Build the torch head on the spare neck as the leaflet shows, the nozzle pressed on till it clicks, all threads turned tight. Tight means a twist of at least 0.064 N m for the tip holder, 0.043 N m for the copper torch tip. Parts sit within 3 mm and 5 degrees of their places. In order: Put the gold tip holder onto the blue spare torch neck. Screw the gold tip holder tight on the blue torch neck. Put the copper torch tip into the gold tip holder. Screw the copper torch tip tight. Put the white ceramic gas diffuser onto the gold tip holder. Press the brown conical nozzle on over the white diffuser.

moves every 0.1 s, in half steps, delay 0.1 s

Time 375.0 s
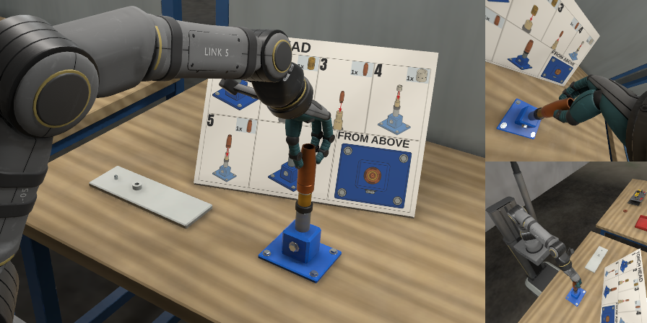C531 R526618451502600496577501564019t513523604i520555605m506555605e454555377

R500510500
R500508500
R500506500
R500504500
R500504500
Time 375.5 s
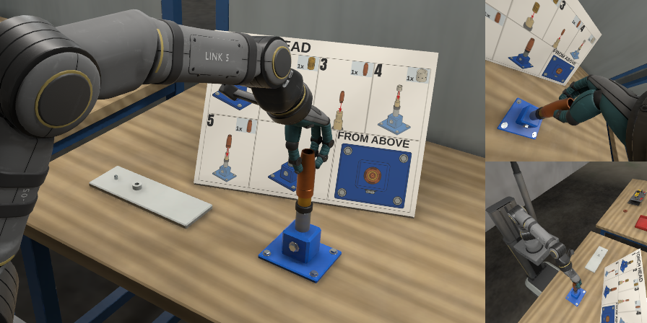C531 R525620451502600496577501564019t513523604i520555605m506555605e455555378

R500504500
hold
hold
hold
R502502500t502521493i498491497m499489495
R502506502t503531487i498486495m499484493
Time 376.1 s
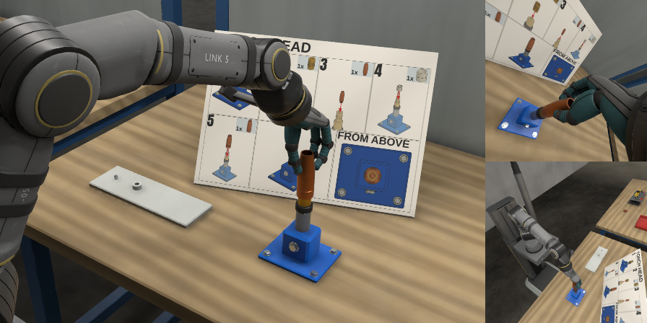C531 R525620451502600496577501564019t513523604i520554605m506555605e455555378

R502508502t503531486i498485495m499484492
R500510500t503531486m499483492
R500510500
R502512500
R502510500
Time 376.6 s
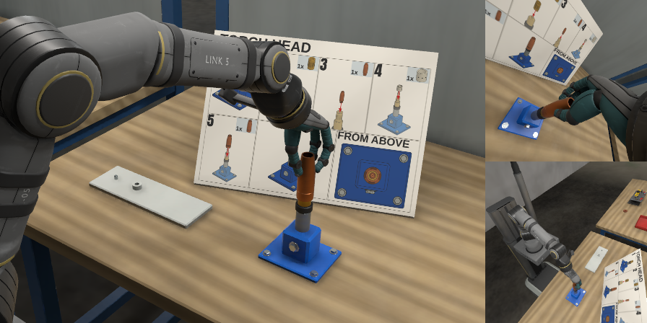C531 R525622451502600496577501564017t513525604i520554605m503555605e455555378

R502512500
R502510500
R500512500t503529487i497484494m502483492
R500514500
R500516500
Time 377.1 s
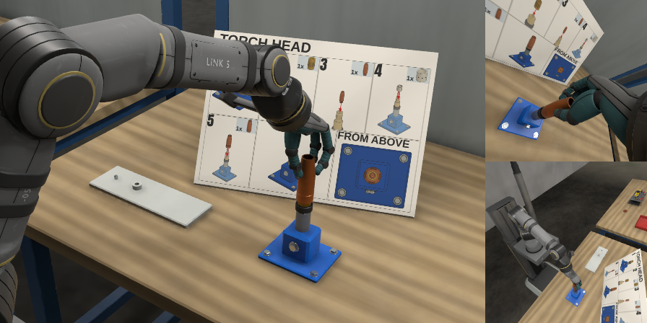C531 R526623451503600496577500564018t513525604i520554605m504555605e455555378

R500518500
R500520500e511504496
R500522500
R500520500
R500516500
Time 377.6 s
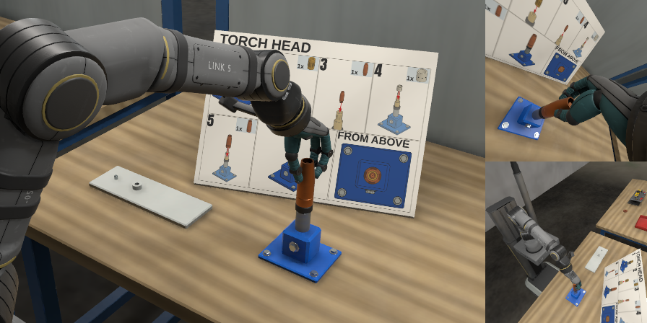C531 R526624451503600496577500564018t513524604i520554605m506555605e456556378

R500518502
R500522502
R500524502
Rt504532486i498486495m499484493
R502500502500500500500
R500500502498500502500
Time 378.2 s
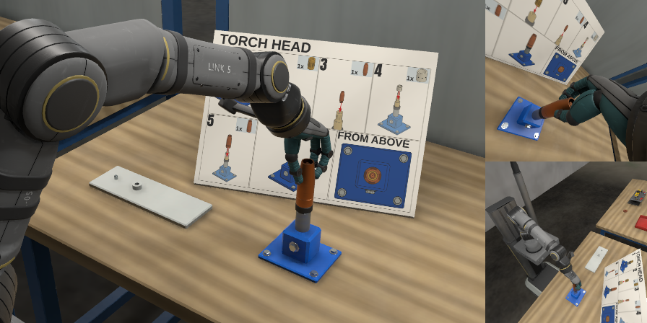C531 R526625451504600497577499564018t512524604i520553604m506555605e457556378

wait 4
R500500500
R500498500
R500496500
R500494502
Rt504530486m499482492
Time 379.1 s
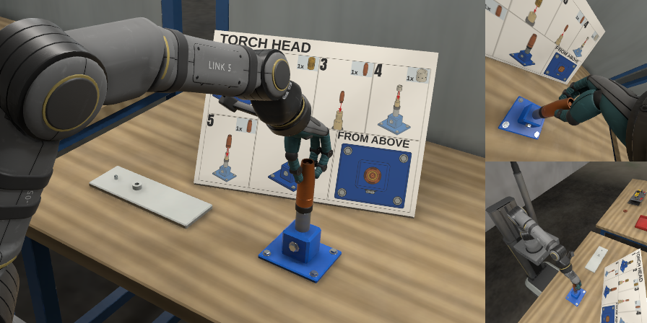C531 R526624451502600496577501564018t512525604i520554605m506556606e456556377

R500494502
hold
hold
R500498500
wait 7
R500500500t503522492i499490497m498487494
Rt501507498i500497499m499496498
Rt500499500i500501500m500501500
Rt500499500i499502500m501502500
Rt500498500i499502500m501502500
Rt500498500i499502500m501502500
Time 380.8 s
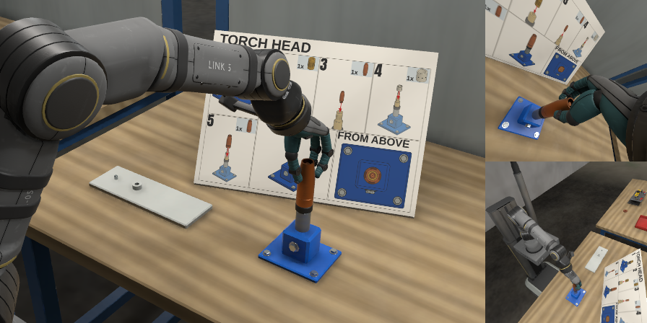C531 R526624451503600496577500564022t512522604i520556605m506557606e456556377

Rt500495500i500505500m500504500
Rt500496500
Rt501498500i500503500m499501499
Ri500500501
R500494500t500497500i500502500m500503499
R500474502t500493500i500507500m500507500
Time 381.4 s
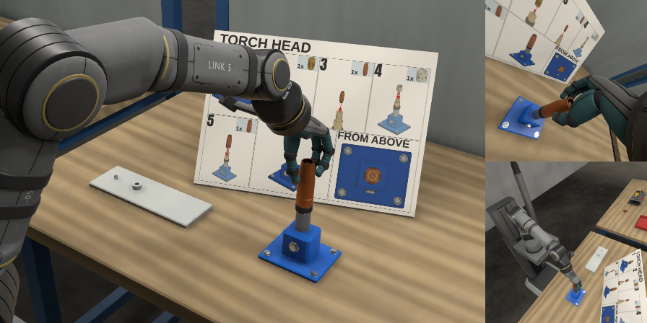C531 R526624451503600496577501564030t513518604i520561606m505560605e456556377

R500450500
R495426497
R485414487
R465412468
R448420451
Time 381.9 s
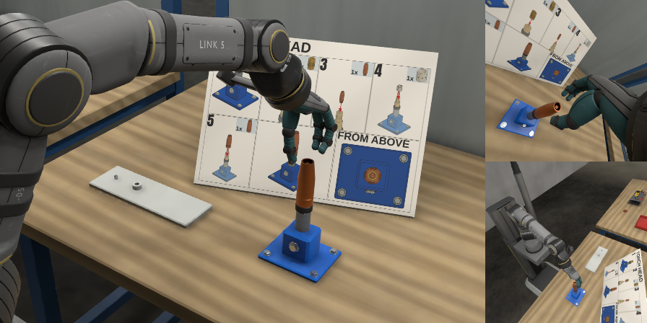C531 R524612450503600496577500564043t513512604i520568605m506567605e453554376

R438438443
R438456443
R448470453
R462480465
R477488478
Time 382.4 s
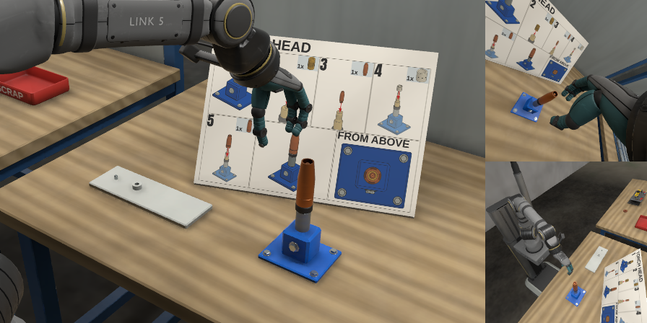C531 R512601440503600497577500564044t513512604i520568605m506567605e434549373

hold
hold
hold
hold
hold
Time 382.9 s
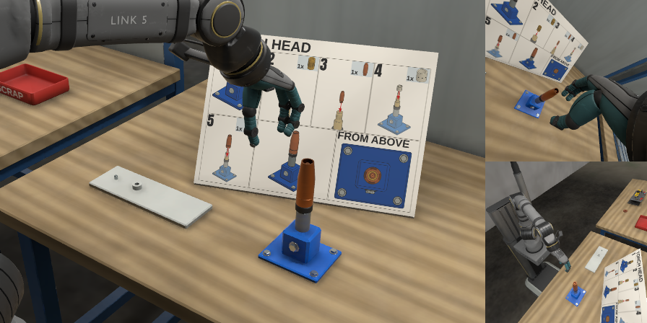C531 R510600438503600496577500564044t513512604i520568605m506567605e429549373

hold
hold
hold
hold
hold
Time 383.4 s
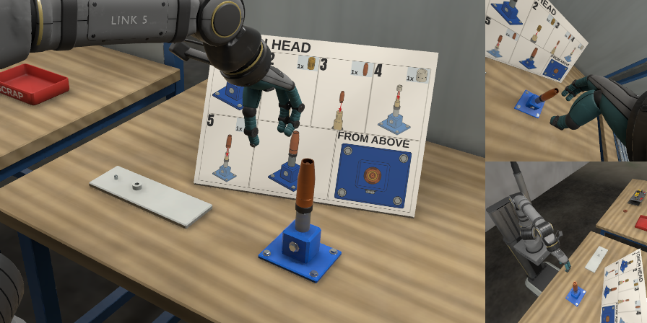C531 R510600438503600496577500564044t513512604i520568605m506567605e429549373

done
